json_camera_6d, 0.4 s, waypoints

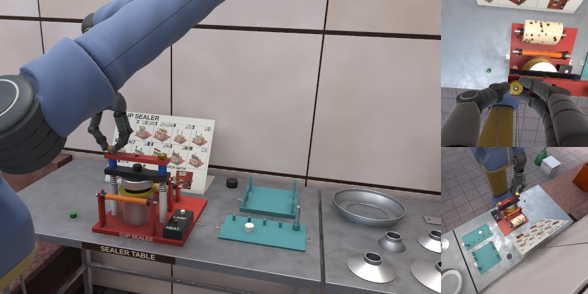R -348 -6 1215, -4 94 32, 98 10 -18, 15, tips 0 -19 176, 15 18 177, -15 18 178. Base. Camera 659, 4 -95 -32
{"arm": {"position": [-0.348, -0.006, 1.215], "rotation": [0.206, -0.311, 0.928, 0.978, 0.104, -0.182], "gripper": 0.015, "thumb": [0.000, -0.019, 0.176], "index": [0.015, 0.018, 0.177], "middle": [-0.015, 0.018, 0.178]}, "base": [0.000, 0.000, 0.000]}

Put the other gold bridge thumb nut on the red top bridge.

{"arm": {"position": [-0.347, -0.006, 1.216], "rotation": [0.838, -0.146, 0.526, 0.545, 0.289, -0.787], "gripper": 0.001, "thumb": [0.000, -0.006, 0.171], "index": [0.015, 0.008, 0.174], "middle": [-0.015, 0.006, 0.173]}, "base": [0.000, 0.000, 0.000]}
